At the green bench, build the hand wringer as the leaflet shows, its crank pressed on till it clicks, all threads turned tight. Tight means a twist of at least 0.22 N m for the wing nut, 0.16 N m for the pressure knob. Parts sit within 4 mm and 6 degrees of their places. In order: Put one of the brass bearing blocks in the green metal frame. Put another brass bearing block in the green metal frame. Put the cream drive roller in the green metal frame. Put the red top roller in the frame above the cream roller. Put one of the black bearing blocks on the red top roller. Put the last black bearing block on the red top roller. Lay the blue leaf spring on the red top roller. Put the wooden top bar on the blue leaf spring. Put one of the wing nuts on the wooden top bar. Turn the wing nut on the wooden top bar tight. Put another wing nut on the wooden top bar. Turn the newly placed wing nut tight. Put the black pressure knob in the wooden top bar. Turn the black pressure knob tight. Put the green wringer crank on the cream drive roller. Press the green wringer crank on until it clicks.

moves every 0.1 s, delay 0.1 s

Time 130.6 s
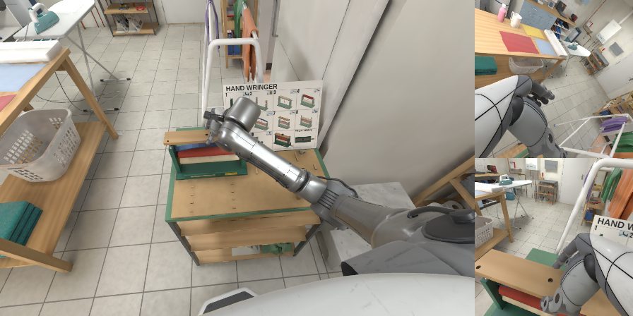C552 R477636385452588496491500600033t513516634i516582635m507548568r489546560e569628312 L407528343548539578586463465104t509510633i525388635m506387635r489387631e351535240 E483552

R502502500t499528494
R502504499t499528494
R501503499t499527494
R501502499t499528494
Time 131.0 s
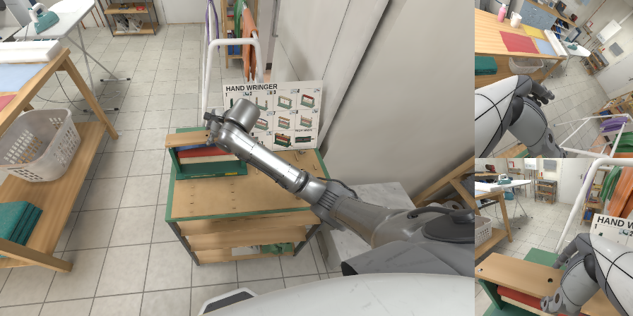C552 R477638386452588496492500600033t513516634i516582635m507548568r489546560e569629311 L407528343548539578586463465104t509510633i525388635m506387635r489387631e351535240 E483552

Rt499528494
R502500499t499528494
Rt499528494
Rt499528494
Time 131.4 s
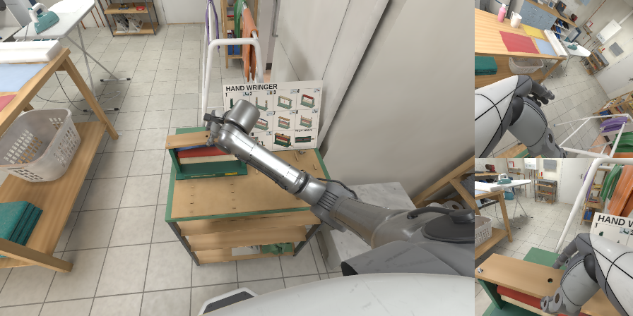C552 R477638386452588496492500600033t513516634i516582635m507548568r489546560e569629311 L407528343548539578586463465104t509510633i525388635m506387635r489387631e351535240 E483552

Rt498527494
Rt498527494
Rt498528494
Rt498528494
